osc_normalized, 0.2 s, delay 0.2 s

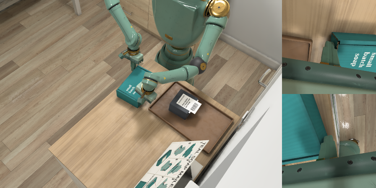R 481 -21 848, 17 14 -98, 2 -99 -14, 0. L 626 168 849, 10 -14 -99, -2 -99 14, 0. Base. Camera 1219 616 2061, -43 -34 -84, -64 77 2

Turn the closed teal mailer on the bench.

[-0.012, 0.011, 0.005, 0.000, 0.000, 0.000, 1.00, 0.011, -0.004, -0.003, -0.001, 0.009, -0.001, 1.00, 0.000, 0.000, 0.000]
